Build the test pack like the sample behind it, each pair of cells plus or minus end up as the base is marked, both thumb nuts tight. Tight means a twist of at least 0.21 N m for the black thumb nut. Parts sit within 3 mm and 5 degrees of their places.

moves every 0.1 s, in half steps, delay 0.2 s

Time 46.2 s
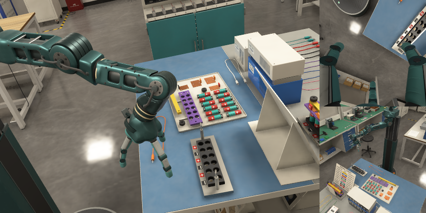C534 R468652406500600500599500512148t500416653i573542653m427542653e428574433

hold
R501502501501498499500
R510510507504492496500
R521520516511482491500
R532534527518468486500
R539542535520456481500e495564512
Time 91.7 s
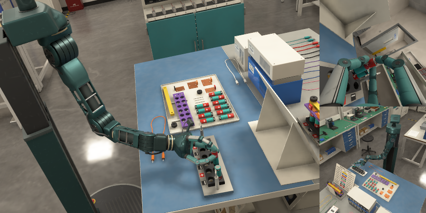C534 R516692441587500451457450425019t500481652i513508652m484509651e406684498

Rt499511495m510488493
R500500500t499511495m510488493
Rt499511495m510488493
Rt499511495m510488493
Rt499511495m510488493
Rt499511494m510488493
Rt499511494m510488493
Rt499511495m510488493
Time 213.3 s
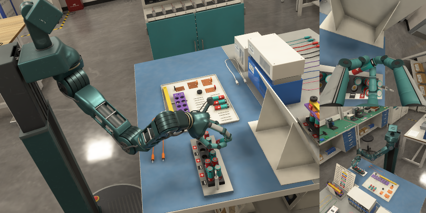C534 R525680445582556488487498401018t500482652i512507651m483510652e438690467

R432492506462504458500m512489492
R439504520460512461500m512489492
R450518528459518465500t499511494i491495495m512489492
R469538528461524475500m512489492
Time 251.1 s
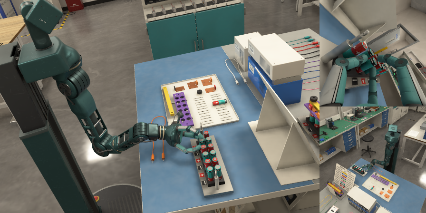C534 R506700469587501451458451424031t500476653i520512652m479512652e395722508

R493490505
R482478511
R469462513499502499500
R463448505494502497500t500501500
R472432472483506498500
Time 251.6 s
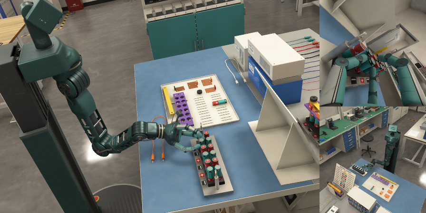C534 R503697470587501451457451424032t500475653i521512653m479512653e394723508

R484422437471510496500
R493416415463514496500
R497416411457514499500
R497416414455512502500
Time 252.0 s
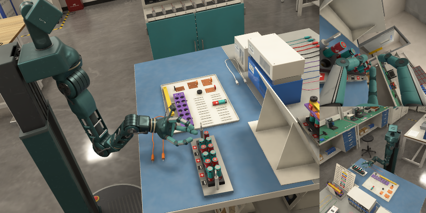C534 R498683463584491447453441434032t500476653i521512653m479512653e400722504

R497418417453512504500
R499418421451510507500
R502420426450508511500
R507422433448508515500
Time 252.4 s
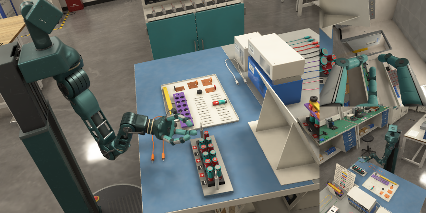C534 R497667447580477445449425458032t500476653i521512653m479512653e409718495

R511424440449506518500
R519428449447504522500
R525434458447500525500
R534442469450498528500
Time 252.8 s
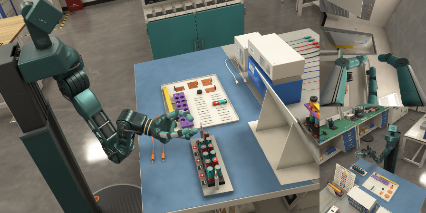C534 R499648431582465454458409496032t500476653i521512653m479512653e422708478

R541448478453496531500
R552456493454492533500
R558464504455490535500
R566476516458486538500
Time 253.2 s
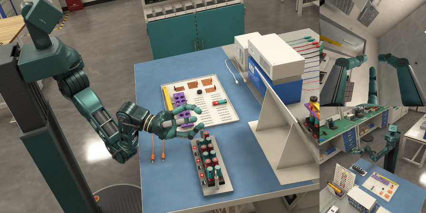C534 R507636425590469469477407529032t500476653i521512653m479512653e432695468

R571486529461482540500
R574496543464480540500
R573504553465478539500
R573514566468476538500
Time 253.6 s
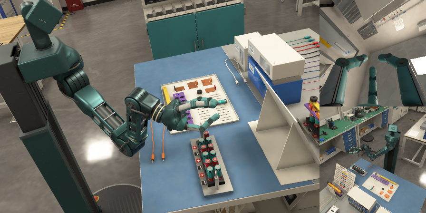C534 R520632429598485485495415552032t500476653i521512653m479512653e441686465

R570520574469476537500
R566528582472474537500
R558530579476476532500
R534520552484484521500
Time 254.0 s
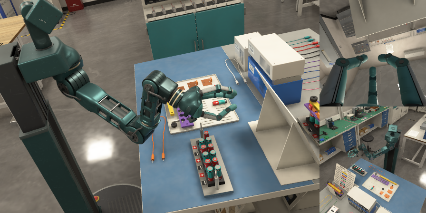C534 R537636444599514505506432573032t500476653i521512653m479512653e454673472

R511508521
hold
hold
hold
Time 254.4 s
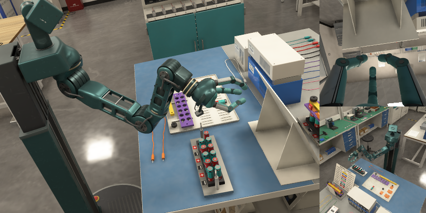C534 R543640454595527512507440580032t500476653i521512653m479512653e458670476

hold
R519518539492488515500
R538536577483478528500
R543546601476472532500
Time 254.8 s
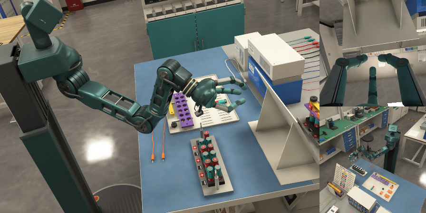C534 R543641454595528512507441580032t500476653i521512653m479512653e459669477

R536550606476472532500
R528550606477470531500
R521552605477470531500
R514556604477472531500
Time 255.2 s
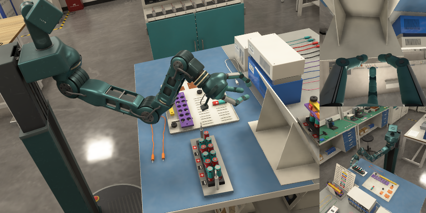C534 R551651475582552524502455589032t500476653i521512653m479512653e465665490

R508558607477472531500
R500560608479470529500
R494560605479470529500
R487562604477470528500
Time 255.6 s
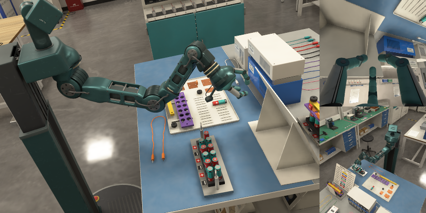C534 R553664498562573530490470595032t500476653i521512653m479512653e468663504

R481562601477470528500
R474566600476470527500
R471566598476470527500
R464568594475470528500
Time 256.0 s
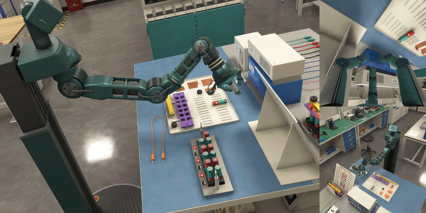C534 R549678519539588528474481595032t500476653i521512653m479512653e468663518

R459568590473470527500
R455568583473472524500
R454566575474472523500
R458558559478476518500
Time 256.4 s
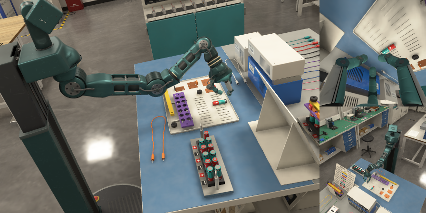C534 R540692538516598516456493590032t500476653i521512653m479512653e465664533

R465550544484482515500
R476540527488488511500
R485528516492492506500
R493516507
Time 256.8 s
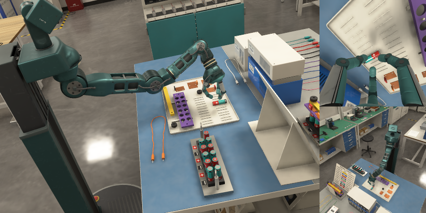C534 R532703549503600503444499583032t500476653i521512653m479512653e462666540

hold
hold
hold
hold
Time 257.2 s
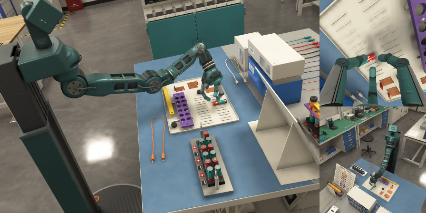C534 R530707551500600500441500581032t500476653i521512653m479512653e461667541

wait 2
R500510500
R500522500
R499528499
R499528499
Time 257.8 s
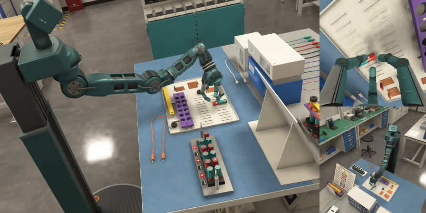C534 R530709551500600500441500581032t500476653i521512653m479512653e461668541

R500526500
R500524500
R500516500
hold
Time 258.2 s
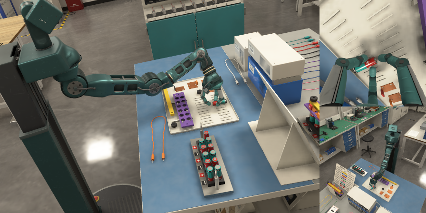C534 R530715551500600500441500581032t500476653i521512653m479512653e460670541

hold
Rt500504500i497498500m503498500
Rt500506500i495497500m505497500
Rt500506500
Ri495497500m502499500
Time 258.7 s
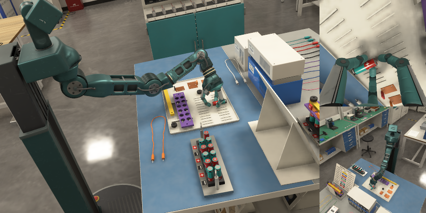C534 R530715551500600500441500581028t500479653i520511653m481511653e460671541

Rt500500499i495497499m500500499
Ri495497500
Rt500504499i498499499m504498499
Rt500509498i494497497m509494497
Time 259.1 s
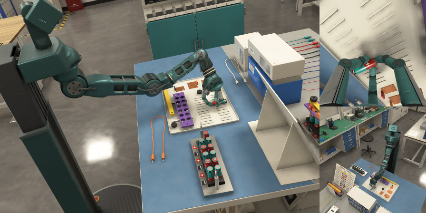C534 R530715551500600500441500581022t500481653i515509653m482510653e460671541

Rt500512495i490494494m514491493
Rt500513494i488493493m515491492
Rm515491492
Rm514491493
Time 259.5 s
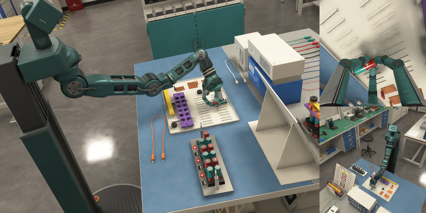C534 R530715551500600500441500581017t500483653i512507652m483510652e460671541

Rm514491493
Rt500510496i491495495m513492494
Rt500512495i490494494m514491493
R500498500m514491493
R500486500m515490492
R501468499503500500500t500510495i492495495m512491493
R503444494504500501500t500509496i494497497m510492495
R502426486510500501500m510492495
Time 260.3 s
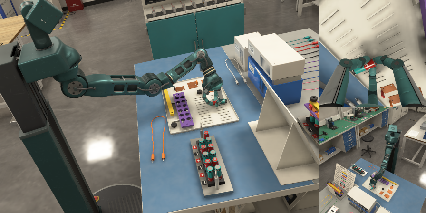C534 R530713551500600500441500581017t500483653i512507651m483510652e460670541

R507418463523500502500i493496497m511492495
R511422437537498501500t500510495i492496496m512491493
R514428419545498498500t500512495i490495495m514490492
R512436409548498492500t500512494m514489491
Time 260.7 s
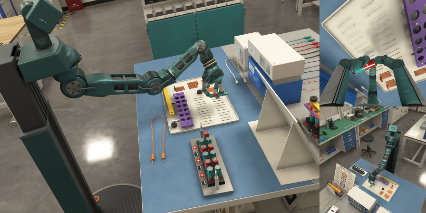C534 R532697544499599516441487580018t500483653i512507652m483510653e464666533

R505442405547500486500i490495494m514489492
R499444402544500481500m514489492
R491442403541502478500i490495495m513490493
R482444403538504475500m513489492
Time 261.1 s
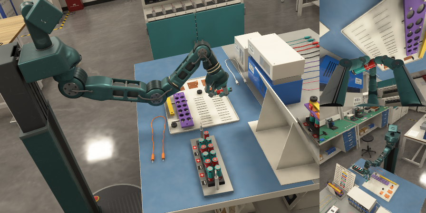C534 R533684526508588547438467571017t500483653i512507651m483510652e467669511

R473444405538508473500m513489492
R463444407538510473500i492496496m513489492
R450444415538512473500i492496496m513489492
R442444421538514473500i492496496m513489492
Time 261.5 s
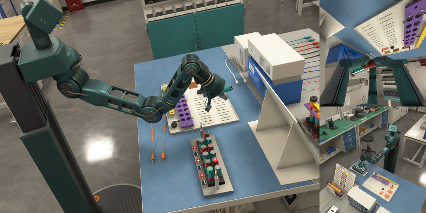C534 R529671506526569568435461565016t500483653i511506651m483510652e461675490

R433446431540518474500t499512494i493496496m513489492
R428448440543520477500t499512494m513488492
R425452454544520481500t499512494m513488492
R427456464547522483500t499512494m513488492
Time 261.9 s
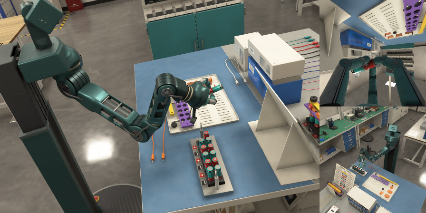C534 R518661493544544578435457562016t500483652i511506651m483510652e452682478

R434460475552522487500t499512495i493497497m513488492
R443464483553522492500t499512495m513488492
R453468490554520497500t499512494m513488492
R459474492555520499500t499512494m513488492
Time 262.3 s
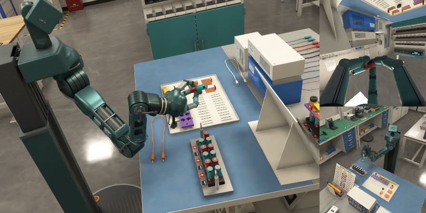C534 R502649485563507578440441554017t500483653i511506651m483510652e434695469

R467478492555518501500t499512494i494497497m513488492
R474484493551516503500t499512494m513488492
R487490496534510501500t499512494i494497497m513487492
Rt499512494i494497497m513487492
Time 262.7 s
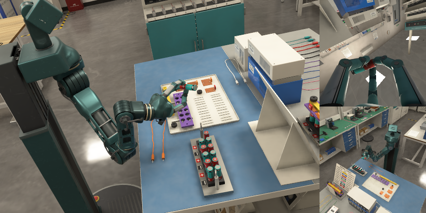C534 R495644483573480565447423535017t500483652i511506651m483510652e425702471

Rt499512494i494497497m513487492
Rt499512495m513487492
R499498499504500501500t499512495m513487492
R496496496523506505500t499512495i495498498m513487492
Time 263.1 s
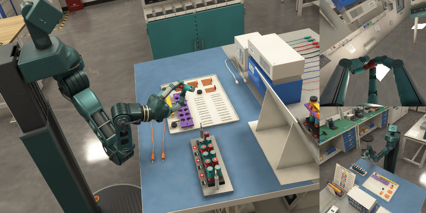C534 R495644483574476562448421531017t500483652i511506651m483510652e424704472

R491496492543514506500t499512494m513487492
R492500490554516509500t499512494m513487492
R497504489557516508500t499512494m513487492
R501510487557516511500t499512494m513487491
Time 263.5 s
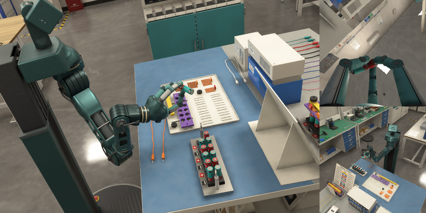C534 R494643481580464548453413513017t500483652i511506651m483510652e420708476

R505516486559514513500t499512495i495498498m513487492
R509524487557514514500t499512495i495498498m513487492
R512532487557514514500t499512494i495498498m512486492
R515540489556512516500t499513494i495498498m512486492
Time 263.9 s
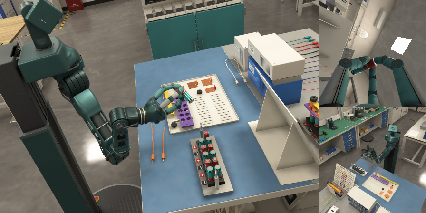C534 R495646477588457522461410480017t500483653i511506651m483510652e415713483

R517550491556512518500t499513494m512486492
R518560495556512521500t499512494i495498498m512486492
R520570499556512521500t499512494i495498498m512486492
R521580503553514521500t499512494i495498498m512486492
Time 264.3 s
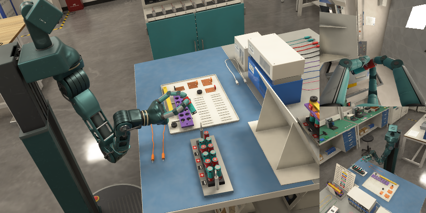C534 R498656475594465497469421448017t500483653i511506652m483510652e411717491

R522590509551512524500t499512494i495498498m512486492
R519596515545510525500t499512494i496498498m512486492
R518598516539508522500t499512495m512486492
R513590515528506517500t499512495m512486492
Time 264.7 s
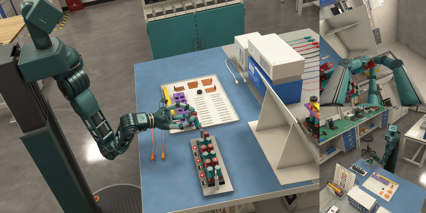C534 R502672475597483481474437426017t500483652i511506652m483510652e406720498

R508576512518504513500t499512494m512486492
R503556508510502509500t499513494m512486492
R502538504t499513494m512486492
R500518503501500501500t499512494m512486492
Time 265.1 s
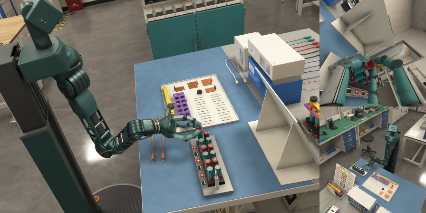C534 R505692478597500474478450417017t500483653i511506652m483510652e399722505

Rt499512494m512486492
R500500500t499512494m512486492
Rt499512494m512486492
Rt499512494m512486492
Rt499512494m512486492
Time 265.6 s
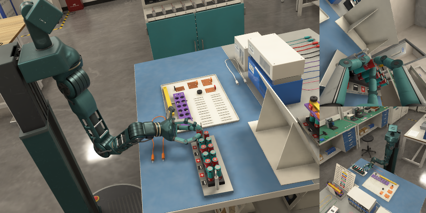C534 R505695478597500474478450416017t500483652i511506652m483510652e397722505

Rt499512494m512486492
Rt499512494m512486492
Rt499512494i496498498m512486492
Rt499512494i496498498m512486492
Rt499512494i496498498m512486492
R499500501501500501500t499512494i496498498m512486492
R499500501500500503500t499512495i496498498m512486492
R499506501500500503500t499512495i496498498m512486492
R500510500t499512494i496498498m512486492
R500514500t499513494i496498498m512486492
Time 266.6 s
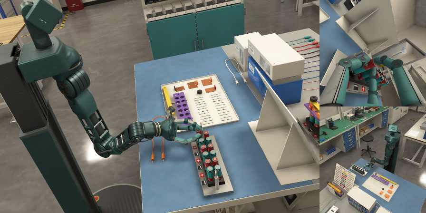C534 R505695478597501474478450416017t500483652i511506651m483510652e398722505

R500512500t499513494i496498498m512486492
Rt499512494i496498498m512486492
Rt499512494i496498498m512486492
Rt499512494i496498498m512486492
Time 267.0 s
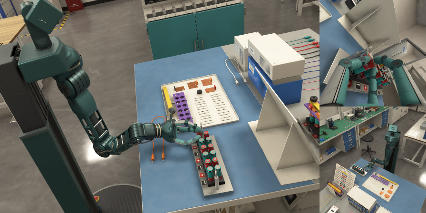C534 R505697478597502474479450416017t500483652i511506651m483510652e397722506

Rt499512494i496498498m512486492
R500502500t499512494i496498498m512486492
R500506500t499512494i496498498m512486492
R500512500t499512494i496498498m512486492
R500512500t499512494i496498498m512486491
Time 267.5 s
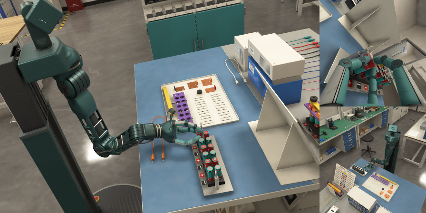C534 R505698478597502474479450416017t500483652i511506651m483510652e396722506

R500512500t499509496i497499499m510491494
Rt500503499i499500500m503496499
Rt500499500i501500500m499500500
Rt500499500i501501500
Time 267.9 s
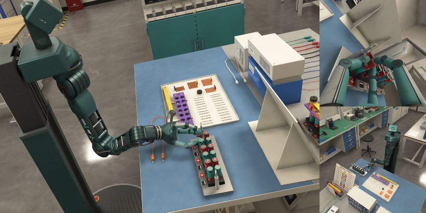C534 R505700478597502474479450416018t500482653i512507652m483510652e395722507

Rt500499500i502501500m499501500
Rt500498500i502501500m498501500
Rt500495499i506504500m496502499
Rt500495499i507504500m496502499
Rt500497500m498501500
